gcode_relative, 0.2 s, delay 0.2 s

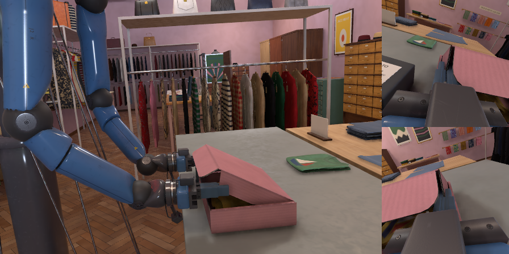R 447 -178 118, 100 -6 -1, -6 -99 -8, 2. L 452 87 118, 100 2 -2, 3 -100 8, 6. Base. Camera 325 -892 430, 6 98 -19, 99 -8 -7

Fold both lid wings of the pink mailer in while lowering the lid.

T1 G91 G1 X0.2 Y-4.0 Z0.0 A-2.6 B-0.1 C2.2 S0.1
T2 G91 G1 X-0.9 Y3.2 Z0.4 A2.6 B0.0 C-1.4 S21.0
